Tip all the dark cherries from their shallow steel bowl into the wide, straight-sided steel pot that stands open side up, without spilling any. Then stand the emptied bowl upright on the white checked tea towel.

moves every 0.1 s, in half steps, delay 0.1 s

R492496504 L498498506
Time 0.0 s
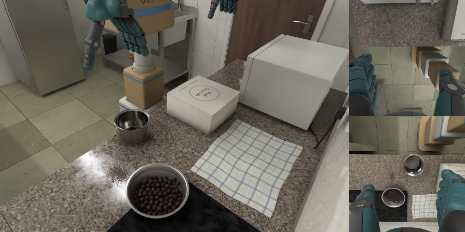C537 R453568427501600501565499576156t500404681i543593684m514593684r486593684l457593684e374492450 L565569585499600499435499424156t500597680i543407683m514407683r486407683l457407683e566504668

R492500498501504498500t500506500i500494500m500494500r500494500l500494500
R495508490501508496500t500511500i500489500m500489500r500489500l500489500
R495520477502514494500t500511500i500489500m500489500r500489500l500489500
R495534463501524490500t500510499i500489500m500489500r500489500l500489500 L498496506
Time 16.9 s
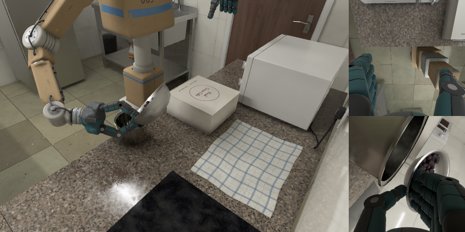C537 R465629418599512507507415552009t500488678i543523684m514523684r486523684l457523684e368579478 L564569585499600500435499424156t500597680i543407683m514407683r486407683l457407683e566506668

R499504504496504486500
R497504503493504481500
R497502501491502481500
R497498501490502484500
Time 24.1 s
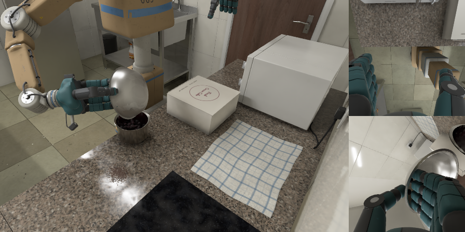C537 R449599419599485507503560580008t500488678i543522683m514522683r486522683l457522683e354563479 L564569585499600500435499424156t500597680i543407683m514407683r486407683l457407683e566506668

hold
hold
hold
hold
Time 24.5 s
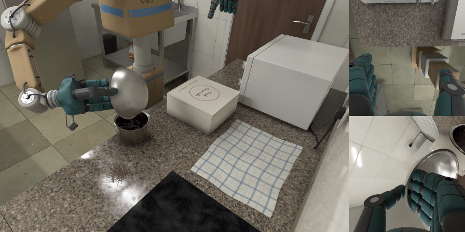C537 R449599419599485507503560580008t500488678i543522683m514522683r486522683l457522683e354563479 L564569585499600500435499424156t500597680i543407683m514407683r486407683l457407683e566506668

hold
hold
hold
hold
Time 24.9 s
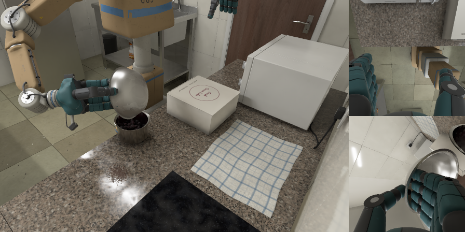C537 R449599419599485507503560580008t500488678i543522683m514522683r486522683l457522683e354563479 L564569585499600500435499424156t500597680i543407683m514407683r486407683l457407683e566506668

hold
hold
hold
hold
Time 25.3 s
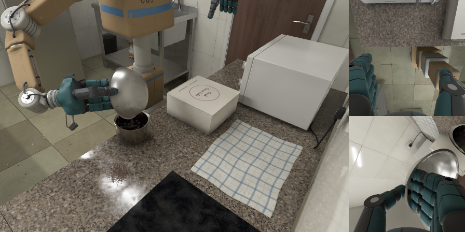C537 R449599419599485507503560580008t500488678i543522683m514522683r486522683l457522683e354563479 L564569585499600500435499424156t500597680i543407683m514407683r486407683l457407683e566506668

hold
hold
hold
hold
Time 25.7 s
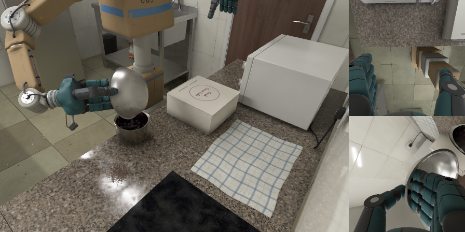C537 R449599419599485507503560580008t500488678i543522683m514522683r486522683l457522683e354563479 L564569585499600500435499424156t500597680i543407683m514407683r486407683l457407683e566506668

hold
hold
hold
hold
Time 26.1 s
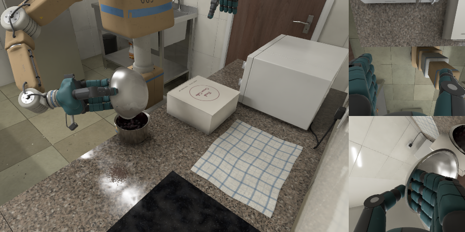C537 R449599419599485507503560580008t500488678i543522683m514522683r486522683l457522683e354563479 L564569585499600500435499424156t500597680i543407683m514407683r486407683l457407683e566506668

hold
hold
hold
hold
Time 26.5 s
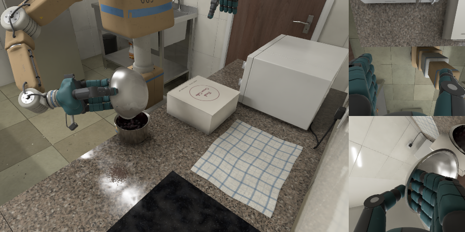C537 R449599419599485507503560580008t500488678i543522683m514522683r486522683l457522683e354563479 L564569585499600500435499424156t500597680i543407683m514407683r486407683l457407683e566506668

hold
hold
hold
hold
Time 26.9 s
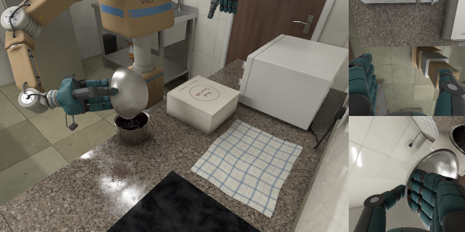C537 R449599419599485507503560580008t500488678i543522683m514522683r486522683l457522683e354563479 L564569585499600500435499424156t500597680i543407683m514407683r486407683l457407683e566506668

hold
hold
hold
hold
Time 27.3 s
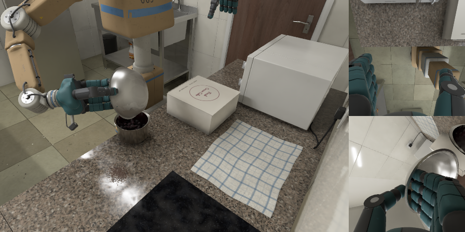C537 R449599419599485507503560580008t500488678i543522683m514522683r486522683l457522683e354563479 L564569585499600500435499424156t500597680i543407683m514407683r486407683l457407683e566506668

hold
hold
hold
hold
hold
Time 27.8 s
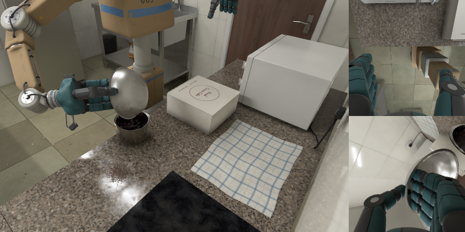C537 R449599419599485507503560580008t500488678i543522683m514522683r486522683l457522683e354563479 L564569585499600500435499424156t500597680i543407683m514407683r486407683l457407683e566506668

hold
hold
hold
hold
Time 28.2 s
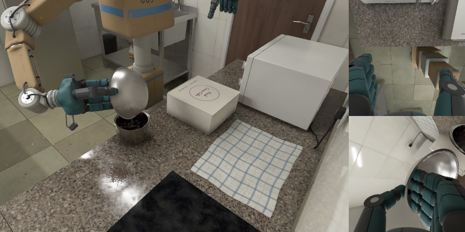C537 R449599419599485507503560580008t500488678i543522683m514522683r486522683l457522683e354563479 L564569585499600500435499424156t500597680i543407683m514407683r486407683l457407683e566506668

hold
hold
hold
hold
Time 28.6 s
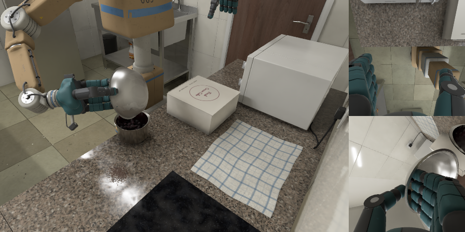C537 R449599419599485507503560580008t500488678i543522683m514522683r486522683l457522683e354563479 L564569585499600500435499424156t500597680i543407683m514407683r486407683l457407683e566506668

hold
hold
hold
hold
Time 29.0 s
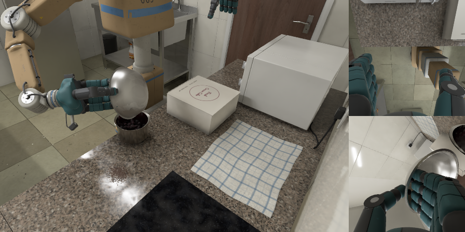C537 R449599419599485507503560580008t500488678i543522683m514522683r486522683l457522683e354563479 L564569585499600500435499424156t500597680i543407683m514407683r486407683l457407683e566506668

hold
hold
hold
hold
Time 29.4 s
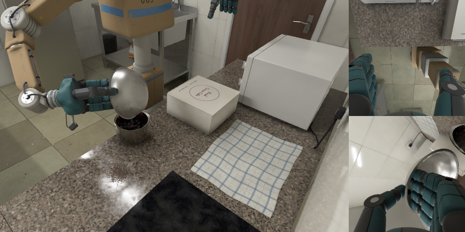C537 R449599419599485507503560580008t500488678i543522683m514522683r486522683l457522683e354563479 L564569585499600500435499424156t500597680i543407683m514407683r486407683l457407683e566506668

hold
hold
hold
R504494501503500505500
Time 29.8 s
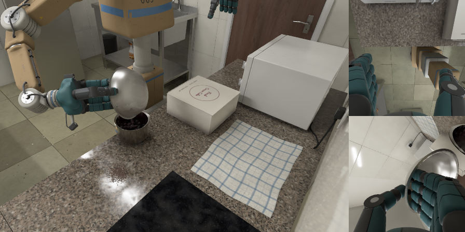C537 R449599419599485507503560580008t500488678i543522683m514522683r486522683l457522683e354563479 L564569585499600500435499424156t500597680i543407683m514407683r486407683l457407683e566506668

R508494501505500512500
R515494498509500519500
R521496494512500527500
R524498489516500528500
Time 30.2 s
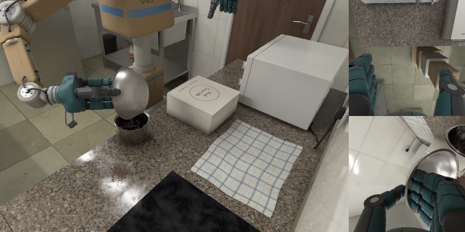C537 R452599418600497507496556583008t500488678i543522683m514522683r486522683l457522683e352558477 L564569585499600500435499424156t500597680i543407683m514407683r486407683l457407683e566506668

R527502488521500528500
R530506486523500528500
R530508484523500528500
R530508486523502526500
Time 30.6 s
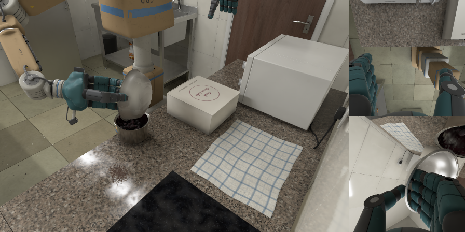C537 R458601415598518508485540591008t500488678i543522683m514522683r486522683l457522683e352549471 L564569585499600500435499424156t500597680i543407683m514407683r486407683l457407683e566506668

R530510486522504524500
R527512488522504522500
R527512488522506522500
R527512488522506522500
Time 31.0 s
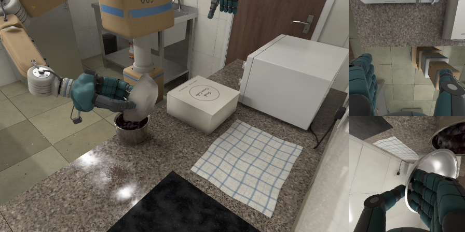C537 R465605412593534511481520596008t500488678i543522683m514522683r486522683l457522683e356549466 L564569585499600500435499424156t500597680i543407683m514407683r486407683l457407683e566506668

R527514488523508520500
R527516488525508520500
R529516488525508520500
R528516490524510522500
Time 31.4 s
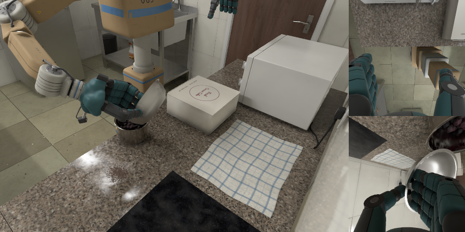C537 R471610408587547514484500599008t500488678i543522683m514522683r486522683l457522683e362555462 L564569585499600500435499424156t500597680i543407683m514407683r486407683l457407683e566506668

R528518490524512522500
R526520489524514522500
R526520491526516523500
R525520493524516522500
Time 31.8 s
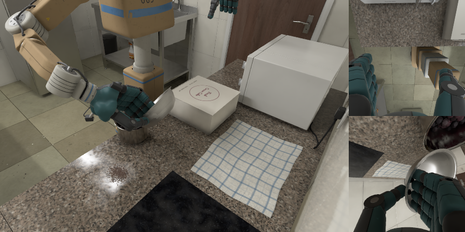C537 R478616405579559517495479598008t500488678i543522683m514522683r486522683l457522683e371562458 L564569585499600500435499424156t500597680i543407683m514407683r486407683l457407683e566506668

R523520493522516522500
R521520494522516522500
R520518498522516522500
R519518500522518524500
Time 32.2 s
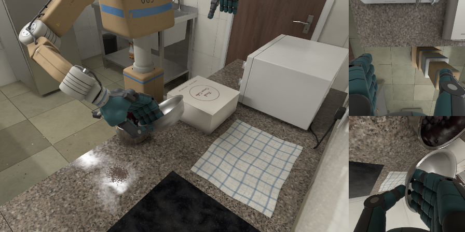C537 R483621403570569519511463592008t500488678i543522683m514522683r486522683l457522683e381568455 L565569585499600500435499424156t500597680i543407683m514407683r486407683l457407683e566506668

R518520497520518523500
R517520499518518522500
R516520503517520524500
R514518502517520524500
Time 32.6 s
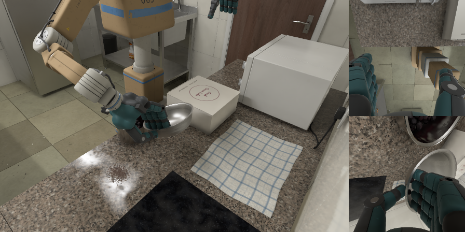C537 R487627403559578521531453583008t500488678i543522683m514522683r486522683l457522683e392573453 L565569585499600500435499424156t500597680i543407683m514407683r486407683l457407683e566505668

R511520504517520524500
R509522505515520526500
R509524505512520527500
R508526507512520527500
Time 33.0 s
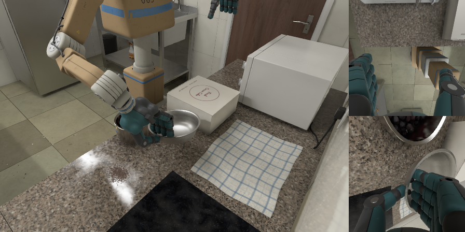C537 R489633403546586523553453570008t500488678i543522683m514522683r486522683l457522683e403577451 L565569585499600500435499424156t500597680i543407683m514407683r486407683l457407683e566505668

R506532508511518524500
R502542507506514514500
R501550504501508503500
R499542504501504498500
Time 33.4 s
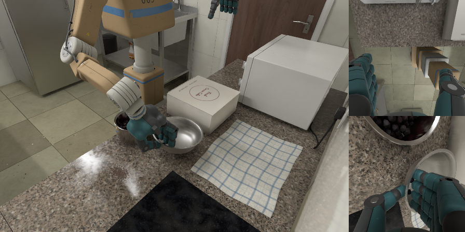C537 R491642404536590524568457560009t500488678i543522683m514522683r486522683l457522683e413580452 L565569585499600500435499424156t500597680i543407683m514407683r486407683l457407683e566505668

R497526501
R499514502
R499506502
hold
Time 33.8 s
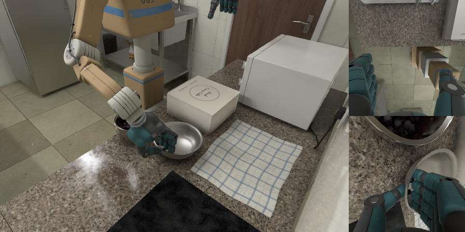C537 R491649404537590524568456559008t500488678i543522683m514522683r486522683l457522683e415582454 L564569585499600500435499424156t500597680i543407683m514407683r486407683l457407683e566505668

hold
R497496501497500501500
hold
R499496502500500500500
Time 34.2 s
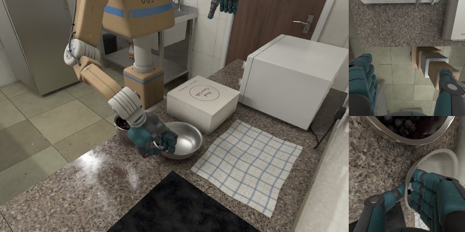C537 R491649404536590523568457559008t500488678i543522683m514522683r486522683l457522683e415583454 L565569585499600500435499424156t500597680i543407683m514407683r486407683l457407683e566505668

hold
hold
hold
hold
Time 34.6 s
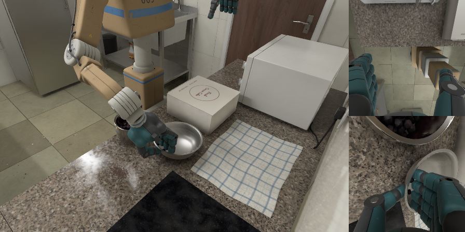C537 R491649404537590524568457559008t500488678i543522683m514522683r486522683l457522683e415583454 L565569585499600500435499424156t500597680i543407683m514407683r486407683l457407683e566505668

R497498503t500522489
Rt500512494i500493498m500493498r500493498l500493498
Rt500496499i500499499m500499499r500499499l500499499
Rt500486502i500502500m500502500r500502500l500502500
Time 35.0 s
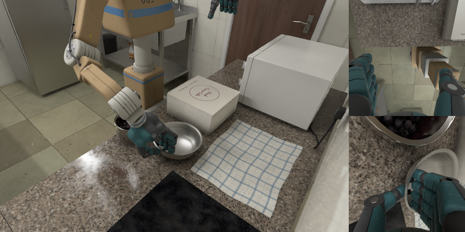C537 R491649404537590524568457559009t500487678i543522683m514522683r486522683l457522683e415583454 L565569585499600500435499424156t500597680i543407683m514407683r486407683l457407683e566505668

Rt500485501
Rt500485502i500503501l500503501
Rt500491501l500501500
Rt500497500i500501500
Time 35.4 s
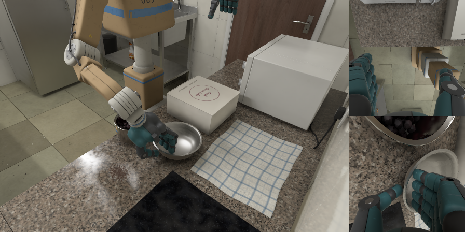C537 R491649404536590523568457559024t500474680i543524683m514524683r486524683l457524683e415583454 L565569585499600500435499424156t500597680i543407683m514407683r486407683l457407683e566505668

hold
Rt500501500
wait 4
R498496499
hold
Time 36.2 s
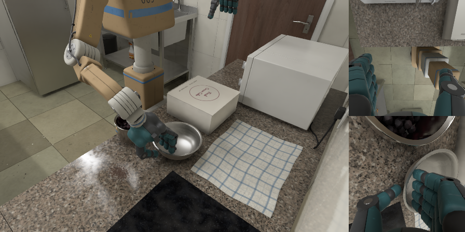C537 R491649404536590523568457559026t500472680i543524683m514524683r486524683l457524683e415583454 L565569585499600500435499424156t500597680i543407683m514407683r486407683l457407683e566505668

hold
hold
R496498505500504500500
R494498506501506503500
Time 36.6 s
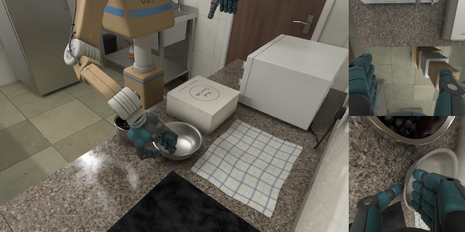C537 R491649404537590523568457559026t500473680i543524683m514524683r486524683l457524683e415583454 L565569585499600500435499424156t500597680i543407683m514407683r486407683l457407683e566505668

R491500510505512504500
R490502512507516504500
R491502510505512504500
R494500506502508501500
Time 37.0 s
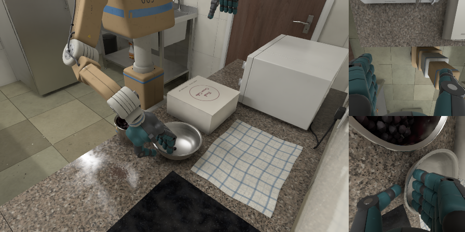C537 R489650406536590523575457551026t500473680i543524683m514524683r486524683l457524683e413583455 L565569585499600500435499424156t500597680i543407683m514407683r486407683l457407683e566505668

R496498505
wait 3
Rt500504500i500496500m500496500r500496500l500496500
hold
Rt500504500i500496500m500496500r500496500l500496500
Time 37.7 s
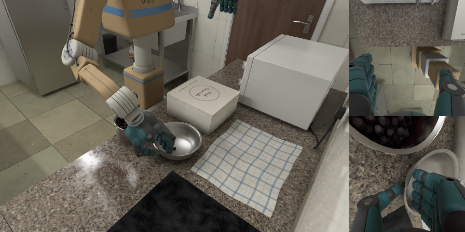C537 R489650406537590523576457549025t500473680i543524683m514524683r486524683l457524683e412584456 L565569585499600500435499424156t500597680i543407683m514407683r486407683l457407683e566505668

Rt500504500i500496500m500496500r500496500l500502500
Rt500504500i500501500m500496500r500496500
Rt500504500m500496500r500496500
Rt500504500m500496500r500496500
Rt500504500l500503500
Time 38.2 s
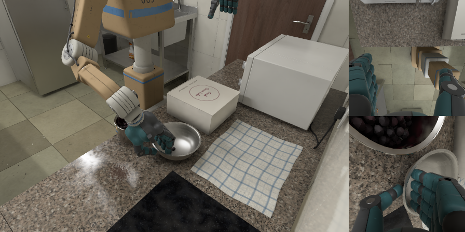C537 R489650406537590523576457549016t500479680i543520683m514520683r486520683l457520683e412584456 L565569585499600500435499424156t500597680i543407683m514407683r486407683l457407683e566505668

Rt500499500
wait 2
Rt500509497i500497499m500497499r500497499l500497499
Rt500520492i500492497m500492497r500492497l500492497
Rt500527487i500489496m500489496r500489496l500489496
R499492502t500524488
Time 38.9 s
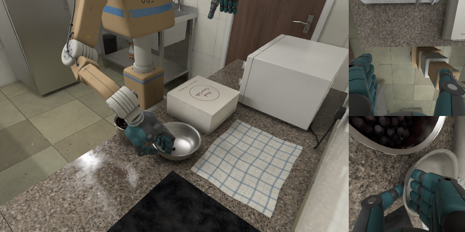C537 R489650406537590523576457549011t500482679i543519683m514519683r486519683l457519683e412584456 L565569585499600500435499424156t500597680i543407683m514407683r486407683l457407683e566505668

R499484502t500522489i500489496l500489496
R497470501503500499500
R496454501503500497500
R498438499504496495500t500521490
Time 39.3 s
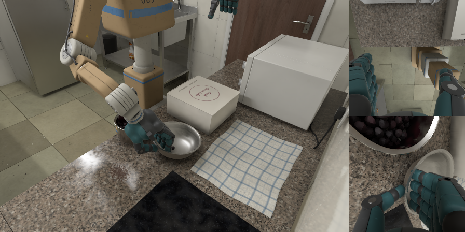C537 R489646406537590524576456548009t500484678i543519683m514519683r486519683l457519683e411583455 L565569585499600500435499424156t500597680i543407683m514407683r486407683l457407683e566505668

R494422498504490493500
R493416496504482495500
R492420491503472497500
R495432490503466499500
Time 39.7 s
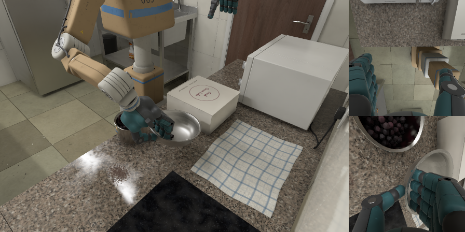C537 R487630405537588529569453555009t500484678i543519683m514519683r486519683l457519683e408577450 L564569585499600500435499424156t500597680i543407683m514407683r486407683l457407683e566505668

R492446491503464499500
R490458497501464496500
R490468499498466493500
R489476501495468490500
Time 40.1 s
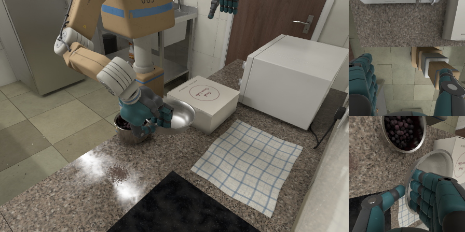C537 R486620403529588538550452572009t500484678i543519683m514519683r486519683l457519683e414570444 L565569585499600500435499424156t500597680i543407683m514407683r486407683l457407683e566505668

R489480501492470485500
R491484501491472481500
R492486504490476478500t500520491
R492486506488478477500
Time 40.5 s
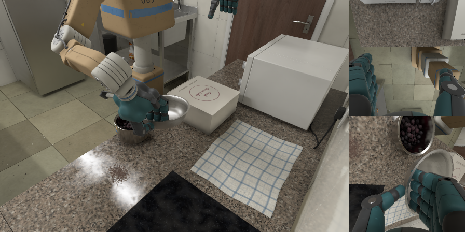C537 R484617403531586539526452584009t500484678i543519683m514519683r486519683l457519683e412568443 L564569585499600500435499424156t500597680i543407683m514407683r486407683l457407683e566505668

R490486505486478477500
R489488507485480474500
R489486507484484472500
R489486507484490472500
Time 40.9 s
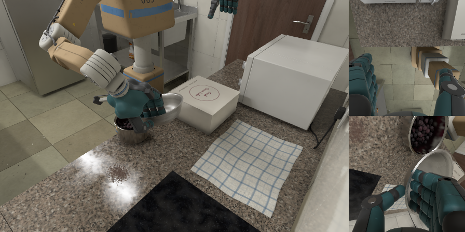C537 R482615404541584535504460591009t500484678i543519683m514519683r486519683l457519683e403567444 L565569585499600500435499424156t500597680i543407683m514407683r486407683l457407683e566505668

R487486507486494470500
R485488508489496469500
R485490508490500472500
R485492508492500472500
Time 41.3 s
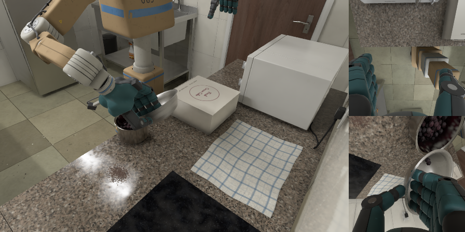C537 R480613405558577528492471595009t500484678i543519683m514519683r486519683l457519683e388564448 L564569585499600500435499424156t500597680i543407683m514407683r486407683l457407683e566505668

R485494508491500474500
R485496508493500477500
R487496508495500482500
R491496508496500486500t500519492i500488495l500487495
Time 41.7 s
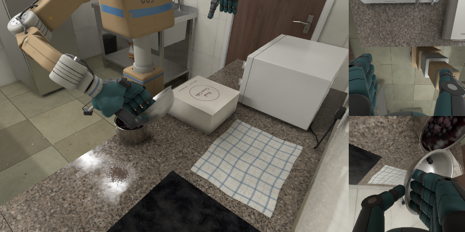C537 R477612406571566524488479597009t500484678i543519683m514519683r486519683l457519683e376560453 L564569585499600500435499424156t500597680i543407683m514407683r486407683l457407683e566506668

R494496505497500491500
hold
R497496503501500498500
hold
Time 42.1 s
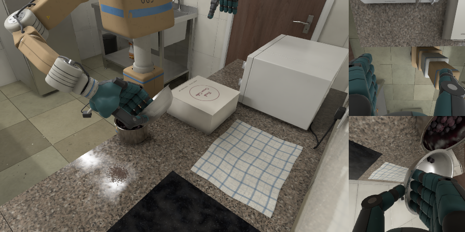C537 R476612406575563522486481597009t500484678i543519683m514519683r486519683l457519683e373560455 L564569585499600500435499424156t500597680i543407683m514407683r486407683l457407683e566506668

hold
hold
hold
hold
